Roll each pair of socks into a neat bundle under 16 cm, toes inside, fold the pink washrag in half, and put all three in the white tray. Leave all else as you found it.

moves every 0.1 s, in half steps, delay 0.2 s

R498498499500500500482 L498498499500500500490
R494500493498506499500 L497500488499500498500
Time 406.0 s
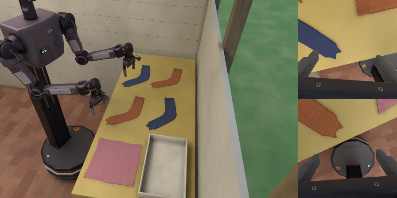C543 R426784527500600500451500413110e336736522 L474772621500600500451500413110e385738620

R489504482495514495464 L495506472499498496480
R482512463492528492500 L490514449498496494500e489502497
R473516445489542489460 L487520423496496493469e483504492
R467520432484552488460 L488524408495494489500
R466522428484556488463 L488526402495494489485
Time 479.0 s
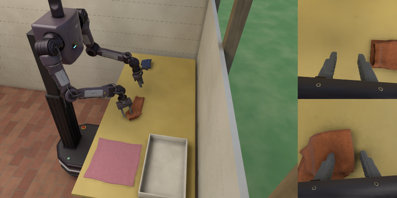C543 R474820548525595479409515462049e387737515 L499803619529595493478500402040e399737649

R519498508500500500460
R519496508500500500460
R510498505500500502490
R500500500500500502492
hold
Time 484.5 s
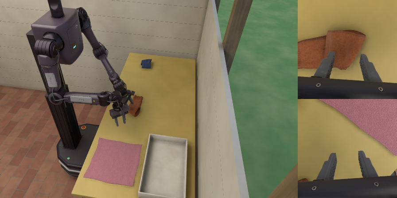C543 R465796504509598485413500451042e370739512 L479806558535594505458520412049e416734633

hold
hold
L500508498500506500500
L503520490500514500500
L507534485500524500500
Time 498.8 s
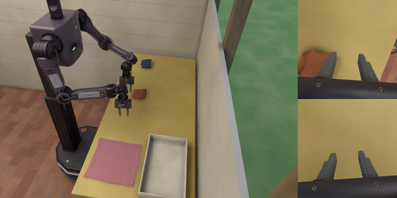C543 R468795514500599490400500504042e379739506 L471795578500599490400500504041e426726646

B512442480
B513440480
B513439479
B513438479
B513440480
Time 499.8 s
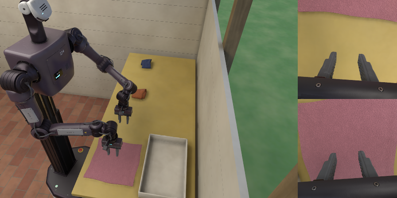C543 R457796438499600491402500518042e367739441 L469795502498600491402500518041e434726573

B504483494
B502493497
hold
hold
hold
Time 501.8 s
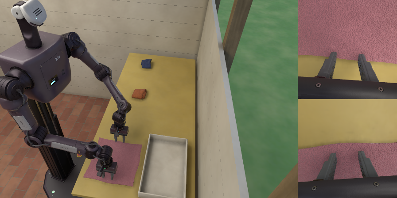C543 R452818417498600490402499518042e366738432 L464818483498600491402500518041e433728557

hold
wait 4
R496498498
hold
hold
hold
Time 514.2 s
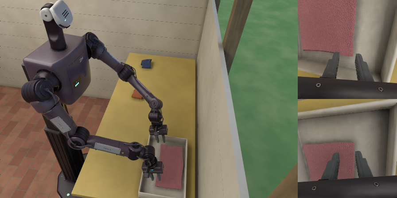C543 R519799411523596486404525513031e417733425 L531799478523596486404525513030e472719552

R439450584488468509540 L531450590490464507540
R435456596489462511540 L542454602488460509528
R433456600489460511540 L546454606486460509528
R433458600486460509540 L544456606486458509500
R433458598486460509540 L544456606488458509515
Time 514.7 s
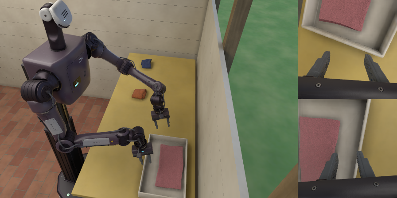C543 R505785431522596484403519485050e402737423 L538785499522596484403519483079e470716566

R431458596489460511529 L546456604488458509500
R433458598489460511524 L546456604488458509510
R435458596486462509500 L542456600488460509500
R441460589488462509500e513502523 L539458594488462507500
R454470569492470508500e510502530 L530468572490470505500
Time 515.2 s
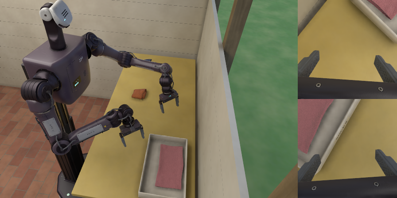C543 R487773458520596480415508448110e401737421 L551774528521596481417507445110e471710576

R466480546494482504500e509502522 L519478547494480504500
R481490521496490502500e507500514 L507488520
L500494502
R498500498
hold
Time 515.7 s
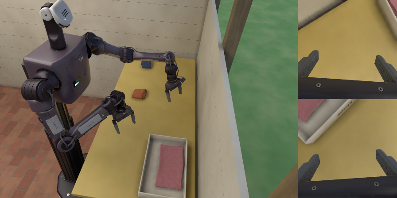C543 R478767472520595478427500432110e402737424 L558768543521595479429500429110e473706578

hold
hold
R498500498
hold
R498500498
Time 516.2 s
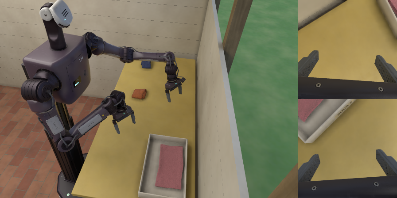C543 R478768472520595478426500432110e402737425 L558768543521596479429500429110e473706579

hold
hold
hold
B500502502
B501507510
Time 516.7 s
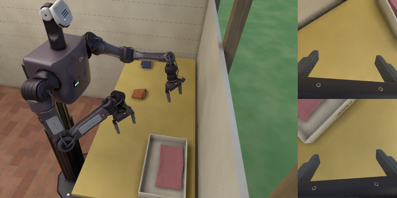C543 R478768472520595478426500432110e402737425 L558768543521596479429500429110e473706579

B502516520
B503524531
B504532540
B504538548
B504544556
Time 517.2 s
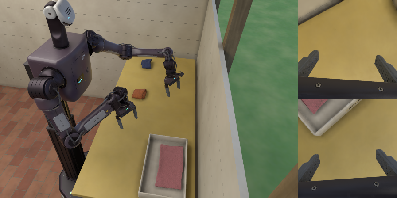C543 R483768489522596480433500426110e413737436 L557767566523596482436500423110e469706595

B504548562
B504551566
B504553569
B504555570
L497496497 B505555570
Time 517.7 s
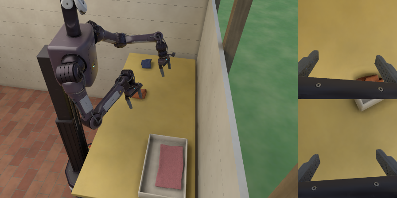C543 R491768539526595486453500412110e435737469 L543768631526596487456500410110e451706637

B505553567
B504550564
B504546559
B504541553
B503534545
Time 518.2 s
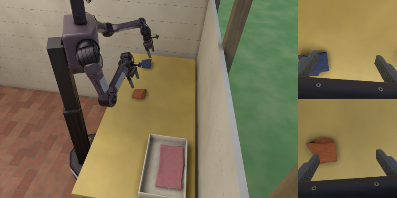C543 R485768591529595493476500403110e449737509 L513768694529596494480500402110e422706676

B503527536
B503520526
B502512516
R502500494
hold
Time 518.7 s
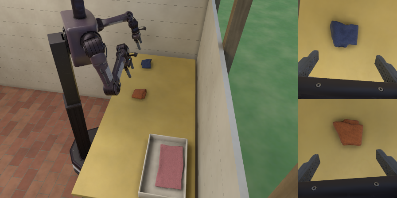C543 R478768615530595496489500401110e452737529 L492768721530596498493500400110e404706692

hold
hold
hold
L496500502
R498504499 L498502499
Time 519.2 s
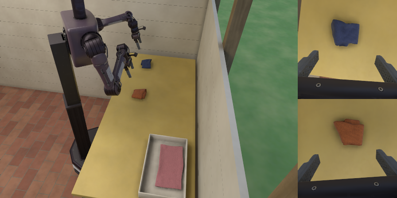C543 R478768615530595497489500401110e452737529 L492768720529596498493500400110e404706692

R499516494e499516502 L499514494e506516499
R501530493e499534504 L499528492e506532499
R501542496e502542504 L499542494e506542499
R498552499e503540502 L498550499e504542498
R498548499e500540503 L498546499e504540498
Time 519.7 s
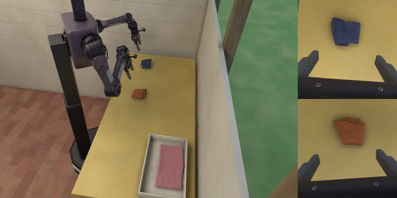C543 R478774614530595497489500401110e452743529 L492774720529596498493500400110e404712692

R500536497e499540504 L498536499e506538499
R498536496e499540504 L498534496e506538499
R498538496e502540504 L498534496e506538499
R500538497e502540504 L498536496e506538499
R500536497e501540506 L500536497e506538499
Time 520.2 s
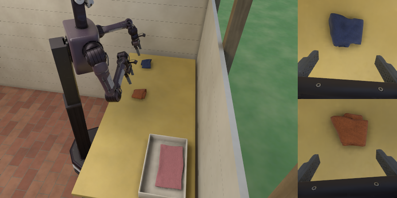C543 R478788615530595497489500401110e452754529 L492787720529596498493500400110e404723692

R498528499e499540507 L500528497e506536502
R498514499e499526507 Le506522502
L497500498
hold
hold
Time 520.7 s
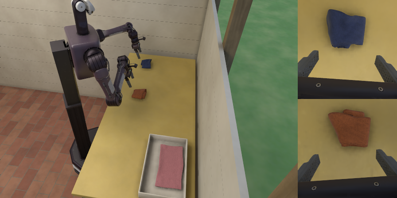C543 R478793615530595497489500401110e452762529 L492792720530596498493500400110e404731692

hold
R513508493500498500500 L517508498
R528520486500494500500 L534520499500498500500
R544536479500490500500 L557534498500496500500
R554550473500488500500 L567548499500496500500
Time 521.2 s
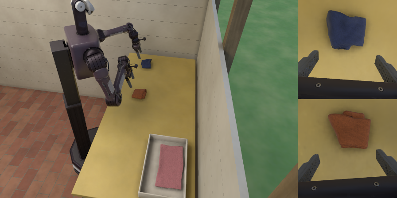C543 R481795614530595497491500400110e452762528 L496795721529596498493500400110e408730691

R542560479502490501500 L551558499501496498500
R523566487 L527564498
R506568495 L508568499
R500568497 L500566500
R498554499 L497554498
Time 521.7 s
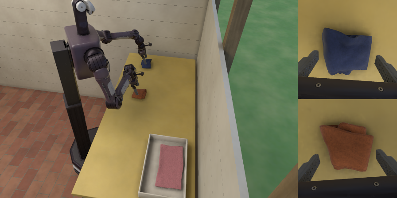C543 R490812610529596499497500400110e453762522 L508812721530596498496499400110e423729685

R500536497 L498534496
R500516497 L498514496
hold
hold
hold
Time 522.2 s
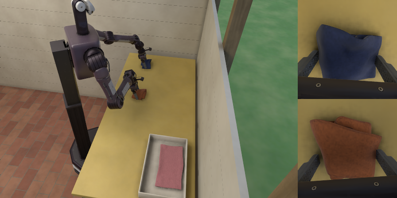C543 R490821609529596499497500400110e455761522 L508820721530595498496499400110e427729682

hold
hold
R500500497
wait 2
R501498498500500500460 L497500498502500501460
R501496498500500500460 L498498496502500501460
R500496497500500500460 L498496496502498501460
R498496499
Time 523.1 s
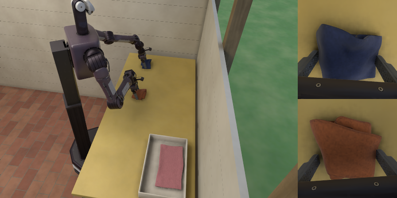C543 R491820610529596499497500400109e455761522 L508820721530595498496499400110e428728682

R498496499500498500490 L495496496
R498498499501498498490 L495496496501500498490
R500500497501500498490 L495498496501500498490
R500500497500500500490 L498498496500500500490
R500498497500500500490 L498498496502500501490
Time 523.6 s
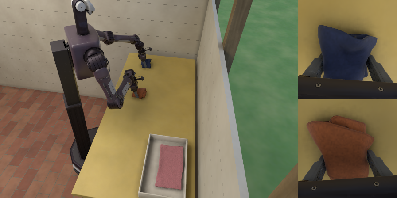C543 R491820610530595499498500400080e456761521 L508820721530595499497500400070e426730682

R500498497500500500490 L498496496502500501490
R500500497500500500490 L495496496500500500490
R498500499500500500490 L498496496500500500490
R497500498500500500490 L496498495500500500490
R498498499500500500490 L498496496501500498490
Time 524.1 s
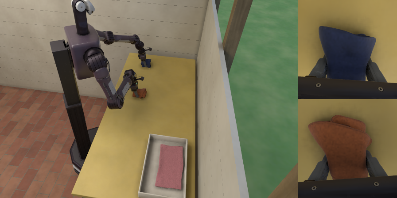C543 R491820610530596499498500400072e455761522 L508820721529596499497500400070e427729682

R500498497500500500490 L497496498501500498490
R500498497500500500490 L496496495500500500490
L496496495500500500490
R498500499502500501490 L498496496500500500490
R498500499502500501490 L498496496500500500490
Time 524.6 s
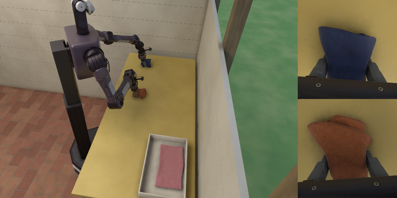C543 R491820609529596499498499400063e455761522 L508820721530596499496500400060e427729682

R500498497501500498490 L498496496500500500490
R500498497501500498490 L496496495500500500490
R500500497500500500490 L496496495500500500490
R498500499500500500490 L495496496500500500490
hold
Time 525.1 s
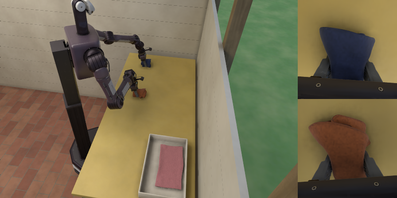C543 R491820610530596500498500400053e455761521 L508820721529596499496500400050e427729682

R500498497500500500490
R500500497500500500490 L498498496500500500490
R498500499500500500490 L498498496500500500490
L496496495501500498490
R500500497500500500490 L495496496503500500490
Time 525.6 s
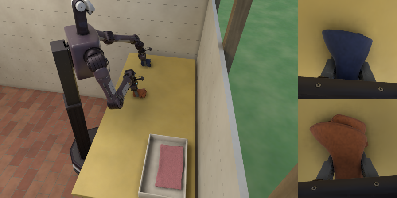C543 R491820610530596499498500400039e455761522 L508820721529596498496499400032e428728682

R498500496500500500490 L495498496502500501490
R500498497500500500490
R500498497500500500490 L498498496500500500490
R498500499500500500490 L496498495500500500490
R498500499502500501490 L496498495500500500490
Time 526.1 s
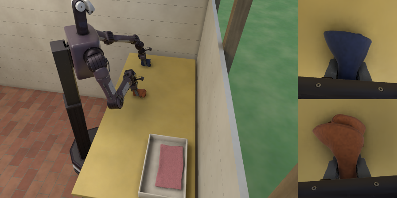C543 R491820609529596499498500400027e455761522 L508820721529596499496500400025e427729682

R498500499502500501490 L495498496500500500490
R498500499500500500490 L498498496500500500490
R500500497501500498490 L498498496500500500490
R500500497501500498490
R500500497500500500490
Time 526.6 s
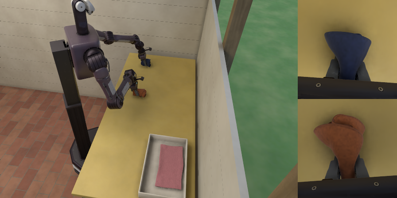C543 R491820610530596499498500400021e455761522 L508820721529596499496500400022e427729682

R498500499500500500490
hold
hold
R500484497502500501500 L495482496
R500466497 L494462495
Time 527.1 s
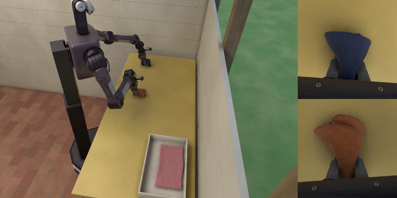C543 R491820610530595499498500400020e456761522 L508820721529596499496500400022e427729682

R498442499502502501500 L495438496501500498500
R502424497502500501500 L498420493501498498500
R521426493500494500500 L504424472500492500500
R543440487501486498500 L511438443500486500500
R572462482502478497500 L524460410501478498500
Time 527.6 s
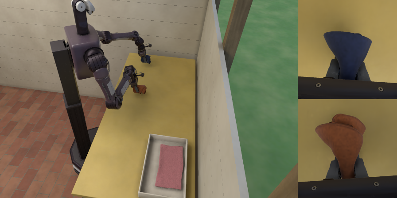C543 R492804609529596500500501400020e451762523 L508804719530595500499500400022e419730686

R592478480501470496500 L531476385502470497500
R600484479501468496500 L534484372501466496500
R603484478504466495500 L532484370501466496500
R603484478504466495500 L531484372501466496500
R603484478502466494500 L531484372502466497500
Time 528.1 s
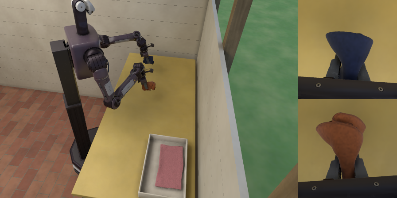C543 R514798605530595508523501403020e449763528 L515797692532595508523501403022e418741677

R603484478502466494500e544486541 L531486372502464497500
R601484477502466494500 L534484372501464496500
R601484477502464497500 L534484372501466496500
R600484479502464497500 L530484374502466497500
R597482479502466494500 L528484375502464497500
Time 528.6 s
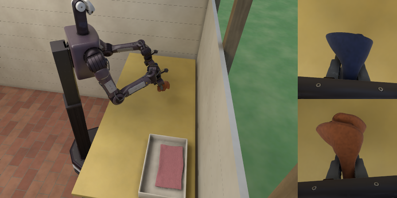C543 R546794599528594521556502417020e460759539 L525793654530593521555501417022e428748657

R592484480502470494500 L526484381501466496500
R571486484501476496500 L518486408501476496500
R546488490500484497500 L511490440501484496500
R519492495500492497500 L504494472500490497500
hold
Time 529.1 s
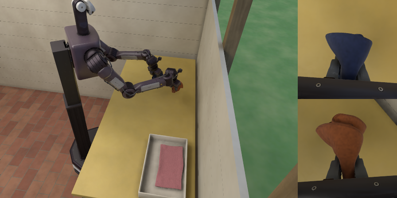C543 R568791594525592529574501433020e478748541 L532790627526592529574501433022e438745642

L496498502
R497498500500498500500
hold
hold
hold
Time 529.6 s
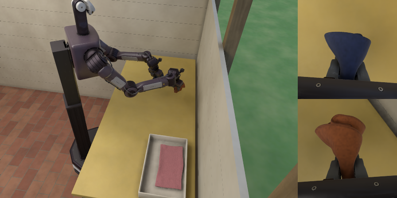C543 R569791594525592530576501435020e479748540 L532790625526592530576500435022e438745642

R496496502
R495496504
R494494505 L496498502
hold
hold
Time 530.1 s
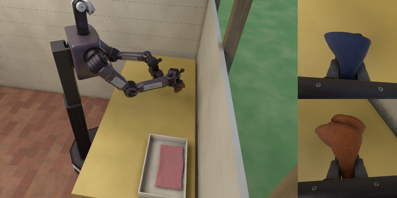C543 R569790594525592530576501435020e479748541 L533790625526592530576500435022e438745642

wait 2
L496498502500498500500 B500499497
B501499490
R496498499 B501498480
B502498470
B502497462
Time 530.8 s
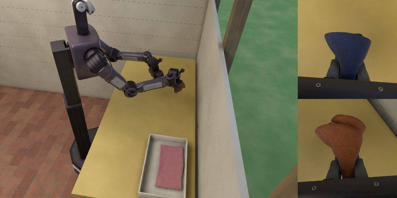C543 R570790589526592529574500432020e478748538 L534790621527592529574500433022e441745640

B503496454
B503495447
B503494440
B504494434
B504494429
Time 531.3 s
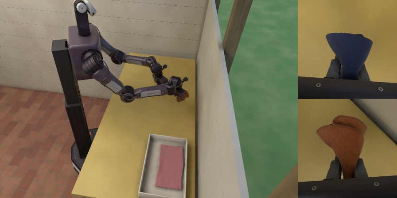C543 R572790554531592524560501420020e473748521 L543790592531592524560500420022e455745628

B504493426
L497498501500502500500 B504493423
B504493421
B504493420
R498496502500502500500 B505493421
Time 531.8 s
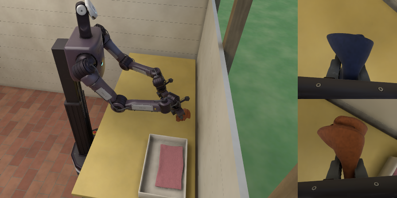C543 R563790501536592514535501406020e458748498 L546790546537592514535500406021e472745606

B505493424
R498498504 B504493426
B503494430
R496496504 L496496504 B503494435
B504495440
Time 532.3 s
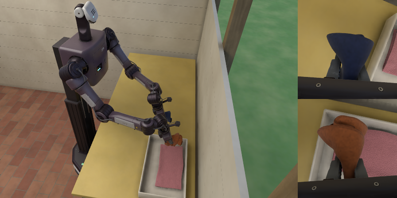C543 R539791453538592503506501400020e438748480 L536790500539592503506500400021e482745579

L499498504500502500500 B503496448
B502496455
B502497464
B502498472
B501498481
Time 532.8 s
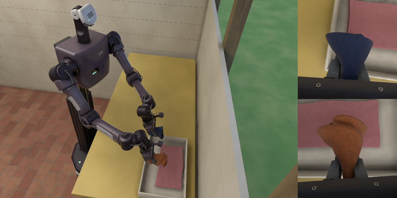C543 R517791427538592496488501401019e422748472 L522790475539592496488500401021e484745561

B501499491
hold
hold
hold
hold
